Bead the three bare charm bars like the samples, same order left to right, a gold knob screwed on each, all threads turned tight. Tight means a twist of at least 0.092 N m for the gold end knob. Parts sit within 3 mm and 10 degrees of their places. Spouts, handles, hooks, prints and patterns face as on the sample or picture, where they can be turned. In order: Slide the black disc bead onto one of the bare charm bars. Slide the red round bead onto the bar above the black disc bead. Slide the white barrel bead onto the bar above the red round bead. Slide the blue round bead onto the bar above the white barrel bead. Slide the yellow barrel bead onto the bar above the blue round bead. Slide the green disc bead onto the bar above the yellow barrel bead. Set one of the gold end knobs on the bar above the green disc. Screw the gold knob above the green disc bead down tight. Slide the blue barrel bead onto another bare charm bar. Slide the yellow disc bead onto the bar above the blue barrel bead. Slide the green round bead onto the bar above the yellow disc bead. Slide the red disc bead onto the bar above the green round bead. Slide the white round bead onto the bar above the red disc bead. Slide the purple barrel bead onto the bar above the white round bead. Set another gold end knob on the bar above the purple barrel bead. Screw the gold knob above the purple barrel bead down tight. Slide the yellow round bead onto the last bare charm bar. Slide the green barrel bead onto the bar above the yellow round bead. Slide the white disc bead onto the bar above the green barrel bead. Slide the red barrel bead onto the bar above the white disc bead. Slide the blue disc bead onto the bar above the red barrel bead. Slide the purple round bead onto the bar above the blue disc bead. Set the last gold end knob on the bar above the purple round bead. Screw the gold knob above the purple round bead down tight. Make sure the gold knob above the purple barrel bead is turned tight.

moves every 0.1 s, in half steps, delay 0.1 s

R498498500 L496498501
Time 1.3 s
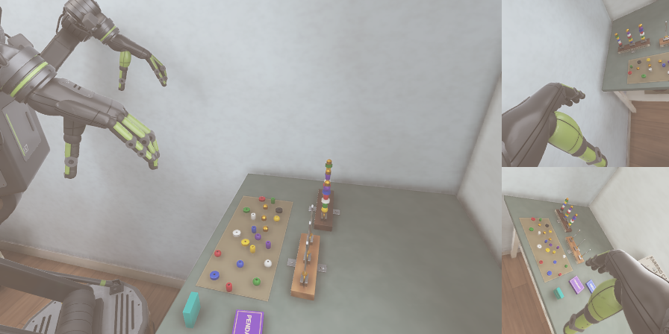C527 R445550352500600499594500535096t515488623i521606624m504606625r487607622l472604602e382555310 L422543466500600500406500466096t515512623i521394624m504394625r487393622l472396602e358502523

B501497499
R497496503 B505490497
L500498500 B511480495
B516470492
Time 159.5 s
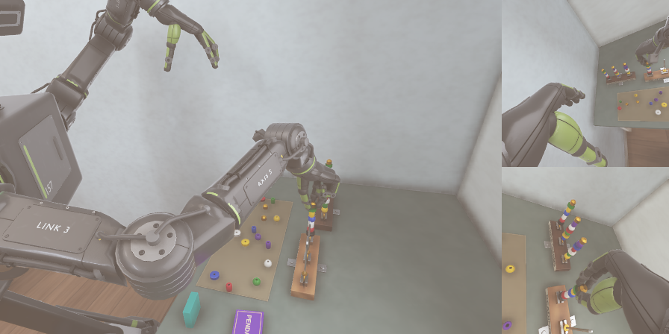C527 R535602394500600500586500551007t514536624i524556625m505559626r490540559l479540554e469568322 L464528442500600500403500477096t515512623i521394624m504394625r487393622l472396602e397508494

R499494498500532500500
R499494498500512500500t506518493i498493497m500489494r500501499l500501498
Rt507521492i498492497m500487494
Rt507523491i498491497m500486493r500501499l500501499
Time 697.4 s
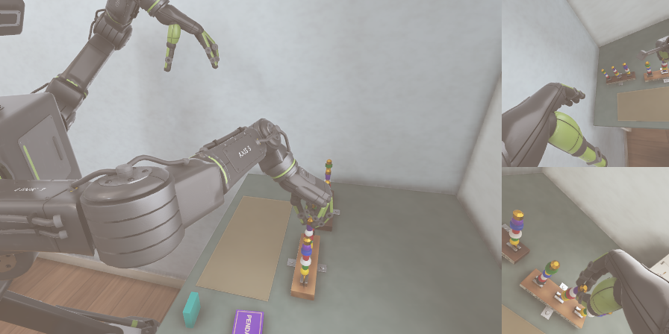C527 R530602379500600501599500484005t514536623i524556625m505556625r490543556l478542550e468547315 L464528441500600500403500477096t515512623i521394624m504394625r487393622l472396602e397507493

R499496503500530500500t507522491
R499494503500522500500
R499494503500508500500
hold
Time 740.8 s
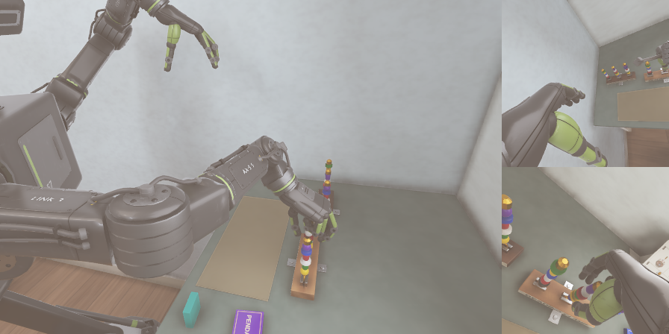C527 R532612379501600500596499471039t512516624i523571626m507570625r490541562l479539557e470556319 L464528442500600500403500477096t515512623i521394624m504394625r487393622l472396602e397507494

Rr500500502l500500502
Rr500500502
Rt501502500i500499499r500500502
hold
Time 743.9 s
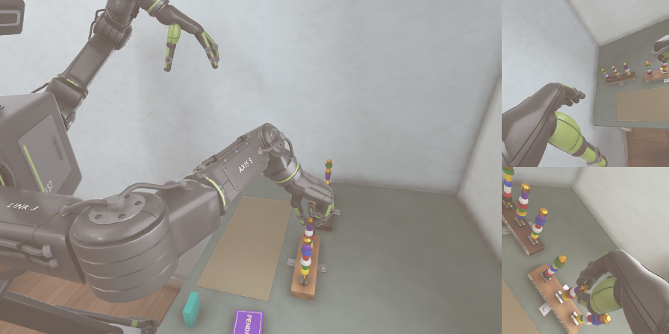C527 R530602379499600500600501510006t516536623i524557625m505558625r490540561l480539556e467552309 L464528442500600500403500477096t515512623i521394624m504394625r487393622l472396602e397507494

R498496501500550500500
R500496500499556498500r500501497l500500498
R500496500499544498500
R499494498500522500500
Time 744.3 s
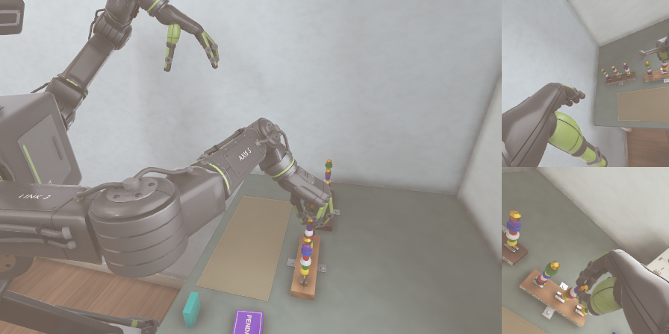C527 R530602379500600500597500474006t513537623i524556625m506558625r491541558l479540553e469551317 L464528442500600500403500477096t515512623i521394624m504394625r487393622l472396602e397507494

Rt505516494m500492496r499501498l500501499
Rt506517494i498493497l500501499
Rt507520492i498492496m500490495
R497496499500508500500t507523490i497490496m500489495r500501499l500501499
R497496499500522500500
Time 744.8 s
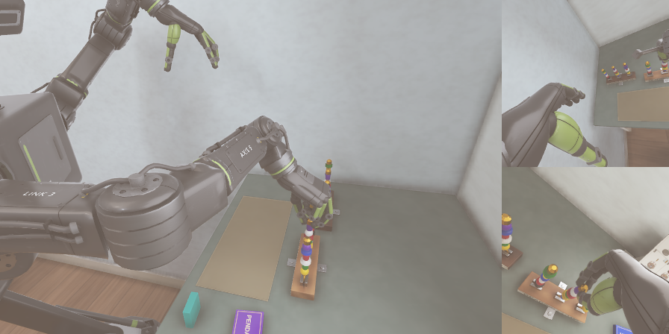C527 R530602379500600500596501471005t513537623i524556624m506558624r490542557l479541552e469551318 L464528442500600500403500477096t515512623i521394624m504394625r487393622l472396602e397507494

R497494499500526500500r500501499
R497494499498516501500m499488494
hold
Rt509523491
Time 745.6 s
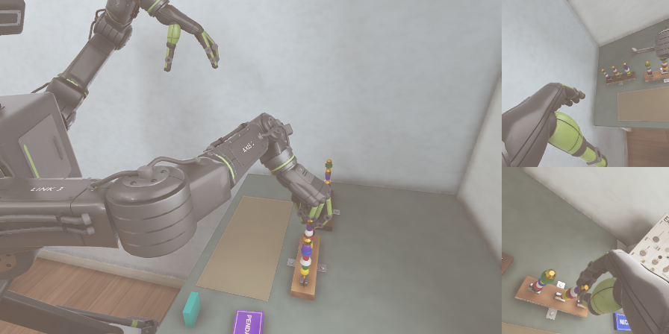C527 R530602379499600500589501454005t512537623i523555624m506559625r490543556l478542551e470551324 L464528442500600500403500477096t515512623i521394624m504394625r487393622l472396602e397507494

Rt511526487m499485492
hold
R498494494500502500500
Rt513527488
R498496494500504500500
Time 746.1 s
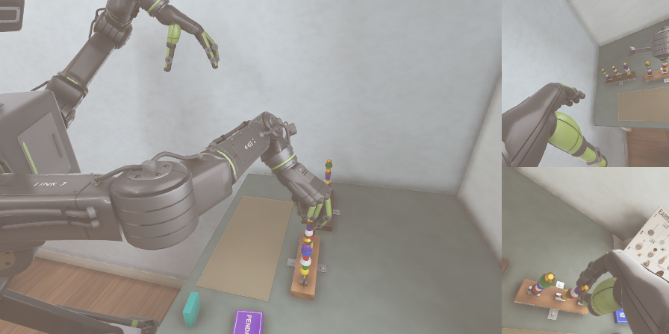C527 R530602379499600500586500449005t511537623i523555624m506559625r490543556l478542551e470551325 L464528442500600500403500477096t515512623i521394624m504394625r487393622l472396602e397507494

R498494494500512500500
R496494495500514500500
R496496495500510500500t514527487
hold
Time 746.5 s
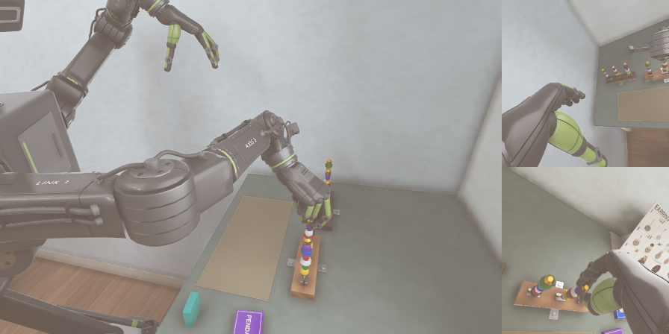C527 R531602380500600500583500444000t522542622i523553624m506560625r490543556l478542551e470551327 L464528442499600500403499477096t515512623i521394624m504394625r487393622l472396602e397507494

Rt500521490i498488495m499481490
Rt493513494m499487494
R496496500500500500500m499489495
Rt492513493i498486494m499489495
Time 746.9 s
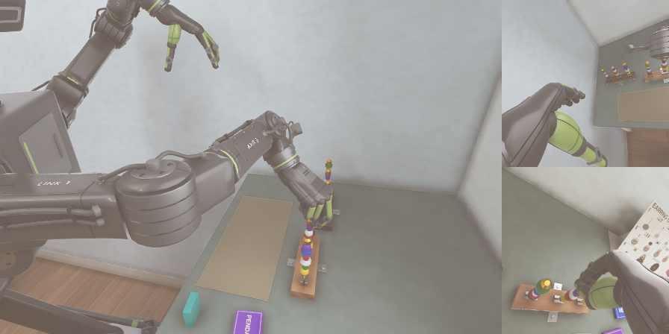C527 R531602378500600500582500442000t527550619i523555625m505553623r490543556l478542551e470551327 L464528441500600500403500477096t515512623i521394624m504394625r487393622l472396602e397506494

Rt492514493i498485494m500490495
hold
R497498499500500500500m499489495
Rt492515493i496483493
Ri495484493m500491495
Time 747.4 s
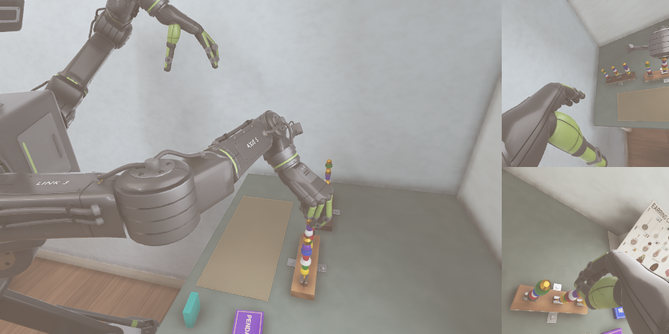C527 R532602378501600500581499442000t527551619i525557626m505550623r490543556l478542551e470551327 L464528442500600500403500477096t515512623i521394624m504394625r487393622l472396602e397507494

Rt492514492
Ri495483494m501493496
R498498501500500500500t493512492i498483494
R496496501t494511492
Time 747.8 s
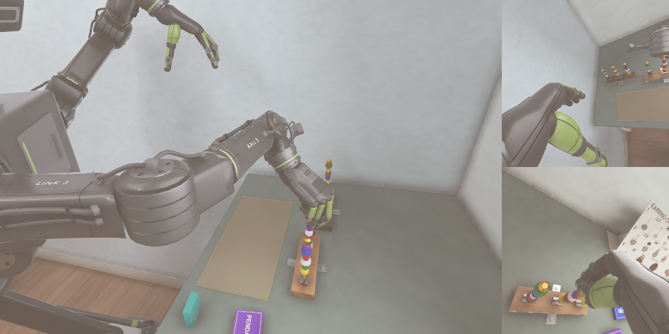C527 R532602377501600499581499442000t525552618i521558626m506548622r490543556l478542551e470551327 L464528441499600500403500477096t515512623i521394624m504394625r487393622l472396602e397507494

hold
Rt495511492i499484494
Rt495511492i499485494
Rt496510492
Rt495501497i500493498m500502500r500499502l500499501
Rt492484502i501507501m501513503r500498506l501499503
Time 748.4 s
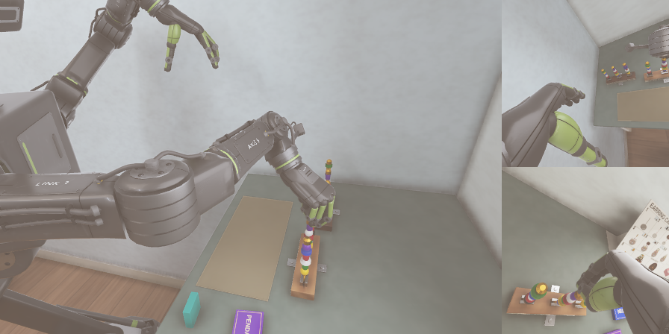C527 R532602377501600499581499441000t524550617i521556626m506546621r490543556l478542551e470551327 L464528441499600500403499477096t515512623i521394624m504394625r487393622l472396602e397507494

Rt492473504i502519503m501520504l501498507
Rt492471506i502518503m501518504l500499504
Rt494470507i501509500m499511502r500500502
Rt493472508i501499499r500500502l500500502
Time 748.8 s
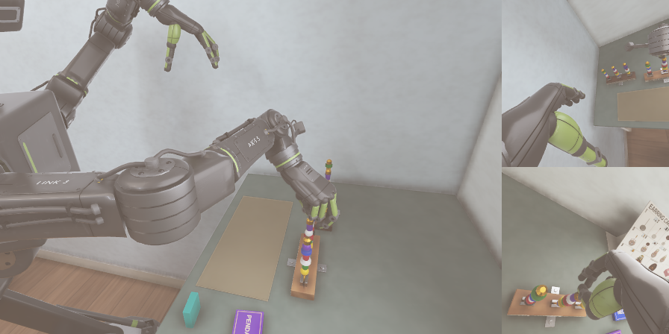C527 R533600377502600500581499441013t519542615i523574629m507565625r490541562l478540556e470550327 L464528442500600500403500477096t515512623i521394624m504394625r487393622l472396602e397506494

R489510506t493472508i500497498r500500502
Rt493474508r500500502
Rt493473508i500499499r500500502l500500501
Rt492473508r500500502
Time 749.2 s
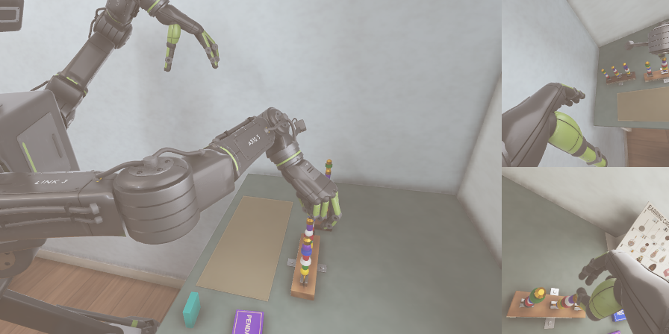C527 R533600377502600500581498441016t518539618i523571627m506568625r490541564l478539558e470550327 L464528442500600500403500477096t515512623i521394624m504394625r487393622l472396602e397507494

Ri500499499l501500501
Rt492471506
R487518505t492469505
R493504503500496506500t491467505i500499500
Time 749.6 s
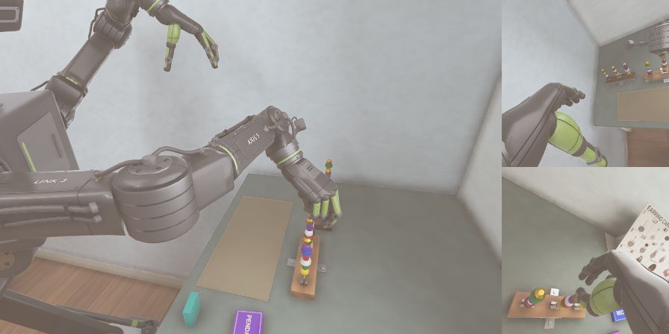C527 R533599377502600500581498441014t518540621i523569626m506568625r490541566l479539559e470550327 L464528442500600500403500477096t515512623i521394624m504394625r487393622l472396602e397507494

R496486500500494506500t491466505
R483458496t491466504
R467436487t495474500i501504500m500504500
R453426466t503500498i501509499m500510500
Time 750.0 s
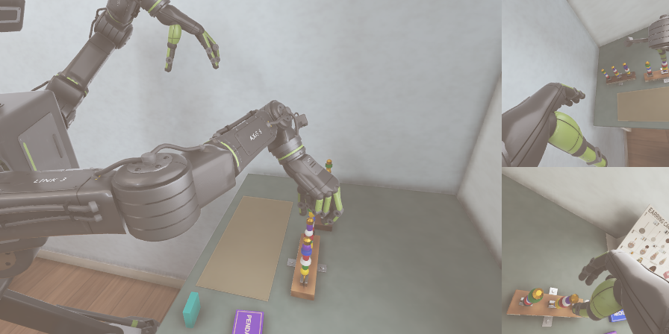C527 R532593376500600500582500443046t510507626i523569626m506568625r490541566l479539559e470546324 L464528442499600500403499477096t515512623i521394624m504394625r487393622l472396602e397507494

R437438453t505509499e487468437
R433454446t505511499e483474432
R436468449e480476437
R450482463e482476453
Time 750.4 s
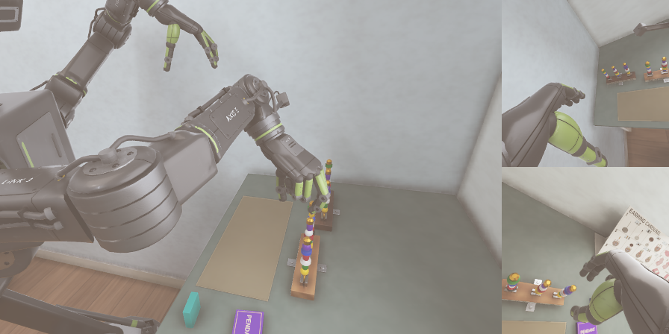C527 R519581366500600500582500443049t514514625i524577625m506578625r490541566l479539559e466540309 L463528442500600500403500477096t515512623i521394624m504394625r487393622l472396602e397507494

R468490478e488482473
R483496489e494492489
hold
hold
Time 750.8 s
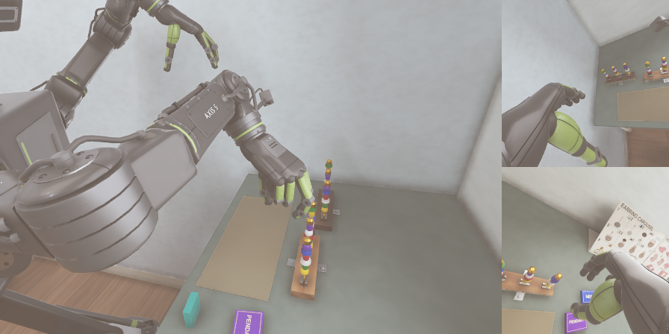C527 R513579362500600500582500443047t515516624i524578625m506578625r490541566l479539559e464538305 L464528442499600500403500477096t515512623i521394624m504394625r487393622l472396602e397507494

hold
hold
hold
hold
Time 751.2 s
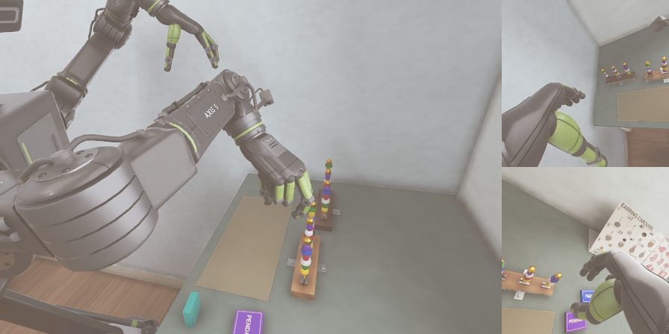C527 R513579362500600500582500443047t515516624i524578625m506578625r490541566l479539559e464537305 L464528442500600500403500477096t515512623i521394624m504394625r487393622l472396602e397507494

hold
hold
hold
hold
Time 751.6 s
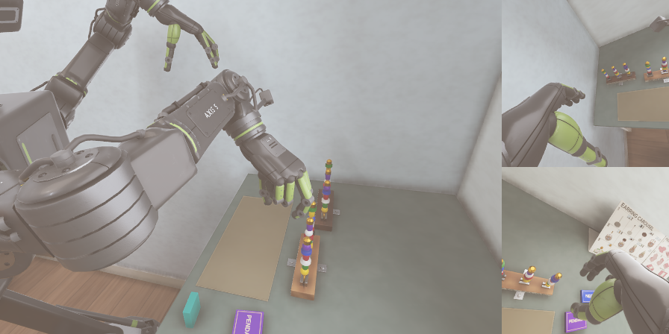C527 R513579362500600500582500443047t515516624i524578625m506578625r490541566l479539559e464538305 L464528442500600500403500477096t515512623i521394624m504394625r487393622l472396602e397507494

done
